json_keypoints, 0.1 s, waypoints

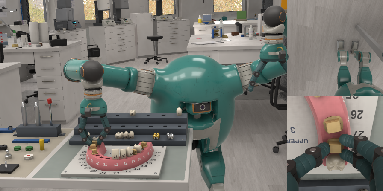R 545 -412 65, -1 -4 -100, -10 -99 4, 12, tips 0 -15 146, 12 14 147, -12 14 147. L 499 199 208, 0 0 -100, 0 -100 0, 126, tips 0 75 145, 12 -74 147, -12 -74 147. Base. Camera 1867 -270 510, -97 2 -22, 3 100 -4
{"right": {"points": [545.6, -407.7, 184.4, 546.3, -396.7, 63.9, 543.0, -428.3, 65.2], "thumb": [0.0, -15.2, 145.8], "index": [11.5, 13.8, 147.1], "middle": [-11.5, 13.6, 147.0]}, "left": {"points": [499.3, 199.5, 328.2, 499.2, 126.2, 208.4, 499.3, 272.3, 208.1], "thumb": [0.0, 75.1, 145.4], "index": [11.5, -74.0, 146.6], "middle": [-11.5, -74.0, 146.6]}, "base": [0.0, 0.0, 0.000]}

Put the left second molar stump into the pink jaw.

{"right": {"points": [543.4, -407.5, 192.9, 544.4, -393.3, 72.2, 540.5, -431.3, 73.7], "thumb": [0.0, -18.7, 146.0], "index": [11.5, 18.2, 147.3], "middle": [-11.5, 17.0, 147.1]}, "left": {"points": [500.1, 199.5, 328.5, 500.3, 126.4, 208.5, 500.0, 272.5, 208.4]}, "base": [0.1, -0.2, 0.000]}
